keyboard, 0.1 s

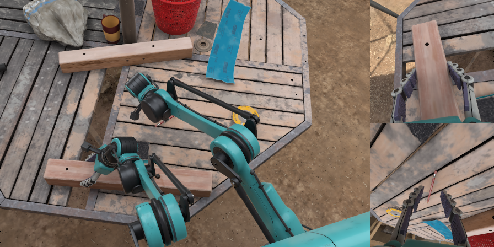R -27 1231 789, 28 94 20, -59 0 81, 47. L -277 1250 550, -57 82 4, 6 0 100, 74. Camera 1307, 4 85 52, 100 -5 0

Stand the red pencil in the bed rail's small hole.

R> d1 f6 L> x15
